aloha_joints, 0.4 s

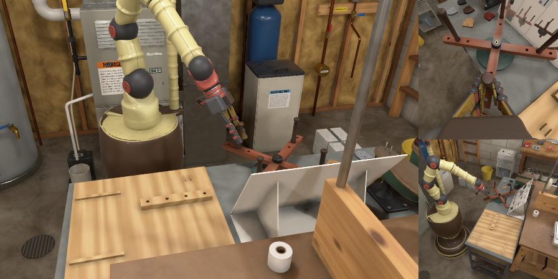R joints -13 -18 38 111 35 25 -56, 516 185 109, 40 34 -85, 65 -76 0, 15. Torso joints 42. Base. Camera 1447 -495 793, -73 44 -52, 51 86 1
[-0.234, -0.323, 0.658, 1.940, 0.613, 0.433, -0.975, 0.11, 0.042, 0.000, 0.000, 0.000]

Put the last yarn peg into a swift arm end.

[-0.233, -0.322, 0.672, 1.938, 0.630, 0.425, -0.994, 0.07, 0.042, 0.000, 0.000, 0.000]
